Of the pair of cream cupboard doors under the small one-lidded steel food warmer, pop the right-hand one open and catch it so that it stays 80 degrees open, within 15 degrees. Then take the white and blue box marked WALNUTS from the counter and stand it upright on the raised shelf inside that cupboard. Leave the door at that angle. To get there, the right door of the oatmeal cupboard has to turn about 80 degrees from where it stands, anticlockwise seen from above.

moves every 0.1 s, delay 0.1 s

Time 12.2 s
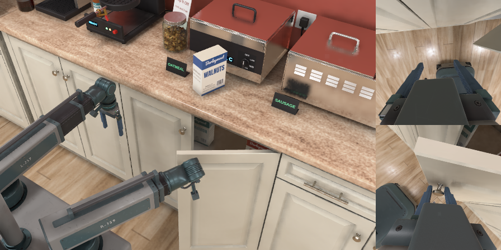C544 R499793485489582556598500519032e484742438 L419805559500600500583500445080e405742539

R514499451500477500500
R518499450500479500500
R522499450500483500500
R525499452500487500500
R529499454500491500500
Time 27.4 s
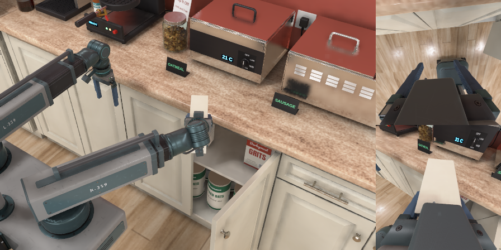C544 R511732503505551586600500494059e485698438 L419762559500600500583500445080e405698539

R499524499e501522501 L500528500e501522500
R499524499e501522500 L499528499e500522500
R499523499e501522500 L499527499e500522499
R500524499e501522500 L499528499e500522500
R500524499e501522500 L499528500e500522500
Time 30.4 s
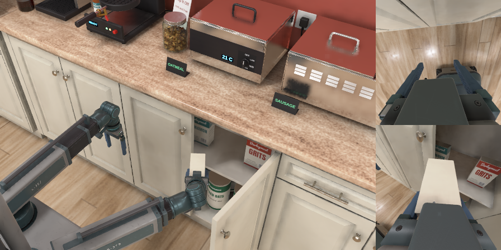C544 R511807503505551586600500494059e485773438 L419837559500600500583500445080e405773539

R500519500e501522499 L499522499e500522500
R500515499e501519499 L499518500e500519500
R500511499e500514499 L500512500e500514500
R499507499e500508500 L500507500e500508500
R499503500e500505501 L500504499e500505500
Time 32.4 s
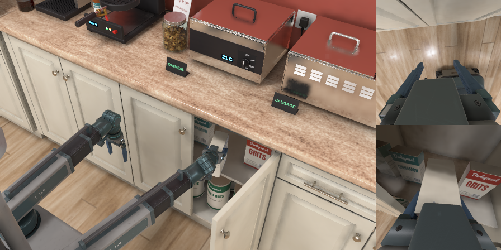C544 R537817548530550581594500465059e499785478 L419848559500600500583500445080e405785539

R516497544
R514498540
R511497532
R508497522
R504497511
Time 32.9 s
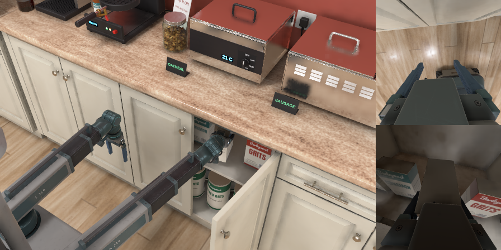C544 R546817569531550581593500464059e508785499 L419848559500600500583500445080e405785539

hold
hold
hold
hold
R499502499e500505500 L500503500e501505500
R499511499e500513500 L500512500e501513500
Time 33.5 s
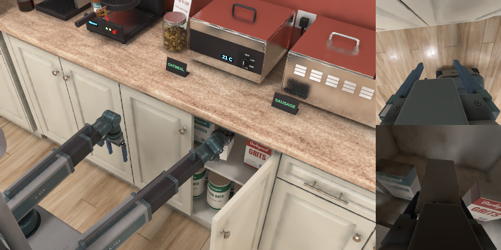C544 R546817571531550581593500464059e509786502 L419849559500600500583500445080e405786539

R500519500e500520501 L500520499e500520500
R500523500e500523501 L500524499e500523500
R499521499e500523501 L500523500e500523500
R499516499e499520499 L499518500e500520500
R500508499e500511500 L499509499e500511500
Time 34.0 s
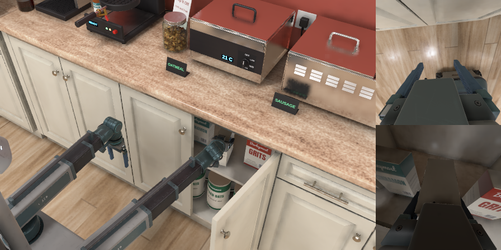C544 R546828571531550581593500464059e510795502 L419859559500600500583500445080e405795539

R500500499
L500499500
hold
hold
R499499500500500500521
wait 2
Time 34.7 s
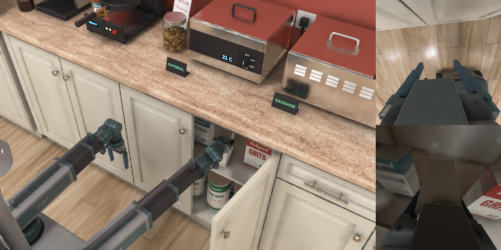C544 R546829571531550581593500464059e510798502 L419861559500600500583500445080e405798539

hold
hold
R500498499
hold
R497498492
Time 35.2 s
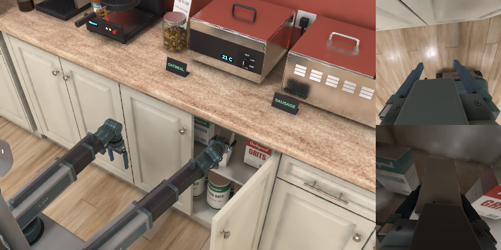C544 R546830571531550581593500464080e510798502 L419861559500600500583500445080e405798539

R493498482
R489498470
R485498460
R483498454
R482498453
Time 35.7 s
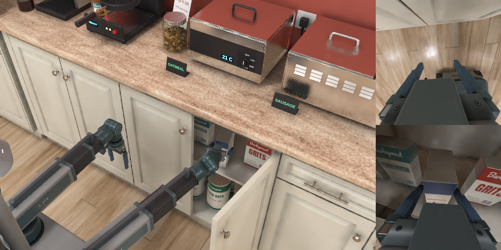C544 R541830557531550581593500464080e505798491 L419861559500600500583500445080e405798539

R483499452
R483499453
R483498453
R483499453
R485499458
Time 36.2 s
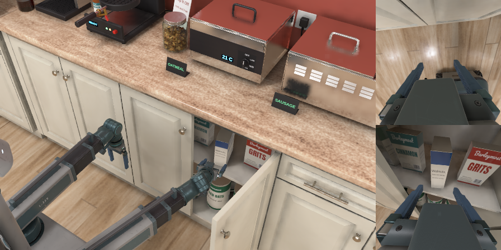C544 R531829531531549581593500464080e493798467 L419861559500600500583500445080e405798539

R487499466
R492499480
R497499492
hold
hold
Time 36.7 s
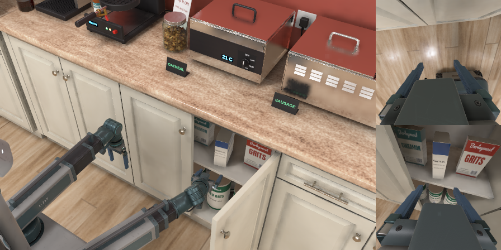C544 R527829519531550581593500464080e487798454 L419861559500600500583500445080e405798539

hold
hold
hold
hold
hold
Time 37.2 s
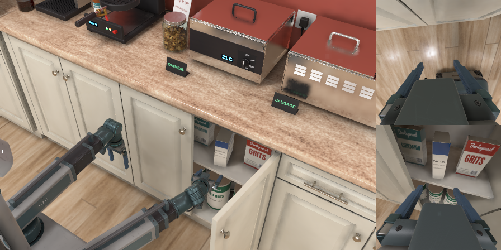C544 R527830520531550581593500464080e487798454 L419861559500600500583500445080e405798539

hold
hold
hold
hold
hold
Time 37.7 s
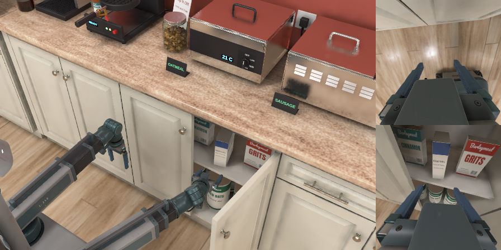C544 R527830520531550581593500464080e487798454 L419861559500600500583500445080e405798539

done
